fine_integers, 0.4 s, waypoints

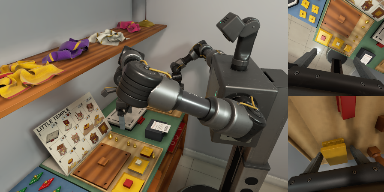R 287 -683 38, -9 -37 -93, 97 -24 0, 82. L 506 148 355, 0 0 -100, 0 -100 0, 110. Base. Camera 295 819 884, 16 -84 -51, -98 -19 0
28747,-68342,3780,22640,17641,-4407,8202,50578,14834,35481,-31414,9,2,11000,0,0,0

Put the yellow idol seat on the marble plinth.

28739,-68326,3774,22701,17580,-4348,4202,50602,14872,35459,-31417,6,5,11000,11,0,0
